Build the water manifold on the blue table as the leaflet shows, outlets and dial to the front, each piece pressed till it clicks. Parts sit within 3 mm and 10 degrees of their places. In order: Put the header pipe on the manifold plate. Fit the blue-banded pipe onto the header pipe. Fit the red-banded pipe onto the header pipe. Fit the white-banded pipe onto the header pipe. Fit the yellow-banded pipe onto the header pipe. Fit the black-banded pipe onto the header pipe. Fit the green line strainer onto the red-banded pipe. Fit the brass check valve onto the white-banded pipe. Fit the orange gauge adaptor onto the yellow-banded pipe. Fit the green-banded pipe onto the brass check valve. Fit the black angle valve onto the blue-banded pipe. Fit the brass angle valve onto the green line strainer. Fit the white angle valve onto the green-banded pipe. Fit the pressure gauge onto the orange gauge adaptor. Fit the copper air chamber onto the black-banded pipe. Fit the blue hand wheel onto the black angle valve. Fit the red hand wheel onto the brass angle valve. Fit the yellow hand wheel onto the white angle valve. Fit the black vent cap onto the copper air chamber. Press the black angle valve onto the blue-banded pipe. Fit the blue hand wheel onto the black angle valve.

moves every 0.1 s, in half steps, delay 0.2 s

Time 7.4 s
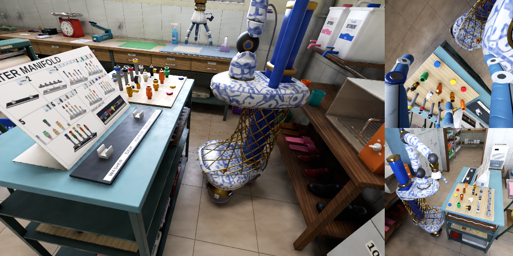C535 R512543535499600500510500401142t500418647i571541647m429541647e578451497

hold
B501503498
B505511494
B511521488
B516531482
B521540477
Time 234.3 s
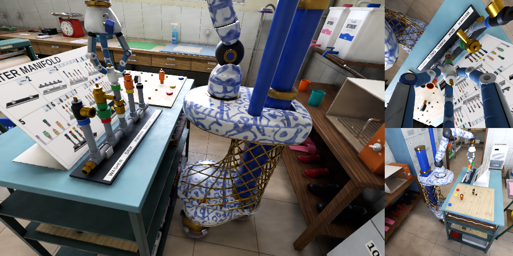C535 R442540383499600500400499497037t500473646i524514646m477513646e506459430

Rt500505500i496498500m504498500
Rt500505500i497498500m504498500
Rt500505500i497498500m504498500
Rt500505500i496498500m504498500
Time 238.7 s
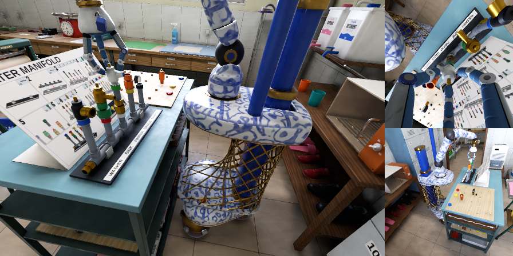C535 R441540383510600500401510497040t500472646i524514646m476514647e499462430

Rt500505500i496498500m505497500
Rt500505500i496498500m504497500
Rt500504500i496498500m505497500
Rt500505500i496498500m505497500
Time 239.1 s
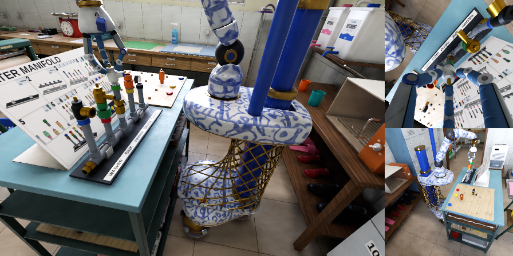C535 R441540383510600500401510497030t500477646i521512646m481512647e499462430

Rt500504500i496498500m505497500
Rt500505500i496498500m501499499
Rt500499500i498499500m500500499
R498500499t500508496i491494495m512493494
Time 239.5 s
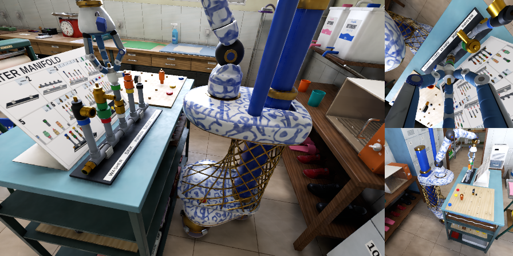C535 R441540383510600500401510497020t500483647i516510647m485509647e499462430

Rt500514493i483490490m520488489
Rt500516492i482490489m521488488
hold
hold
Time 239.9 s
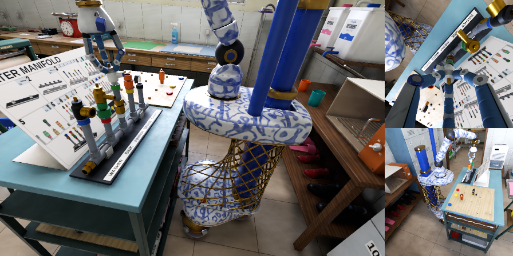C535 R441540383510600500401510497017t500484646i515508646m486508647e499462430

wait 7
R504498499499500504500
R506498500498500510500
R508498501498506512500
R508498501498512510500
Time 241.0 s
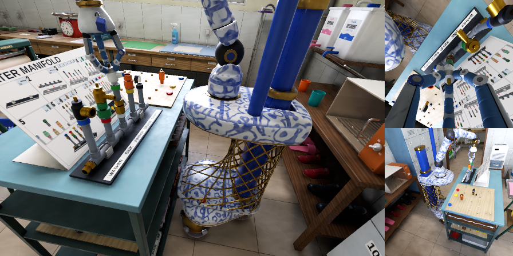C535 R441540383508600500400508497016t500484646i514508646m486508647e500462430

R506498500499518508500
R504498499501524504500t500514493m519486487
R503498499501528503500
R501498498500528500500t500515492i480491488m519485487
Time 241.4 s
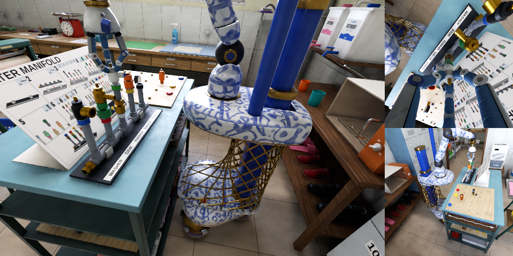C535 R442540383500600499400500505016t500485646i515508646m487509647e506459430

R500498500500524500500t500517491i477490486m520483485
R500500500500520500500t500519489i474489483m522481483
Rt500520489i472489482m523480482
Ri472490482m522480482
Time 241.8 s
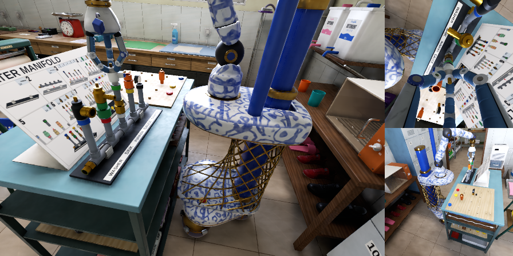C535 R442540383500600500403500524016t500484646i516507646m488510646e507458429

hold
hold
R500498500
R500494500
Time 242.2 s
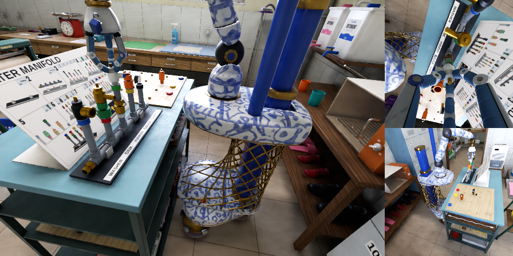C535 R443540383499600500404499529016t500485646i516507646m488509646e507458429

R500492500
R500488500
R500486500
R500488500
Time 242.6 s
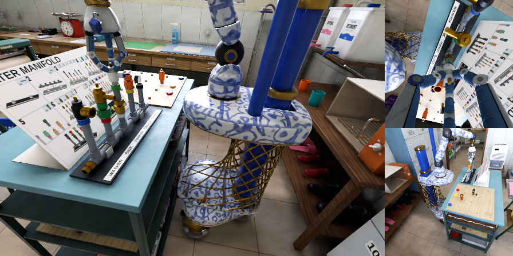C535 R443540383500600500404500529015t500485646i515508646m488509646e507458429

R500488500t500514493i481491489m518486488
R500488500i483491490
R502488501
R500488500i484490490m520487488
